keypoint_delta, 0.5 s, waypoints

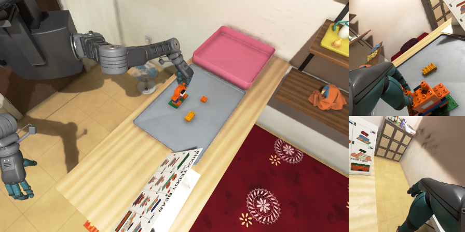R -469 770 220, 0 100 0, 21 0 -98, 96, tips 15 -12 123, 21 106 124, 4 106 125, -13 107 122. L 100 866 789, 2 100 3, -83 0 56, 3, tips 14 -34 123, 17 -58 126, 6 -45 63, -10 -43 56. Base. Camera 1781, 5 83 55, 100 -5 0

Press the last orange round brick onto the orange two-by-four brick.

R499500500 L502502502504500498496500503t503486496i502518493m500500501r500500500 B500500500
